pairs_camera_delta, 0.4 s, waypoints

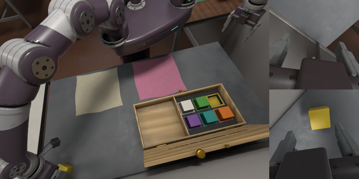R -312 323 530, 6 59 81, -94 -25 25, 81. L 485 -272 649, 11 46 88, -66 -63 40, 94. Base. Camera 1475, -10 -46 -88

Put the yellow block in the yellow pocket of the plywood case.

R: position x=-9 y=+3 z=-1 rotation rx=-0.5 ry=+0.3 rz=+1.7 | L: position x=+0 y=+0 z=+0 | base forward=+0 left=+0 turn_left=+0.0
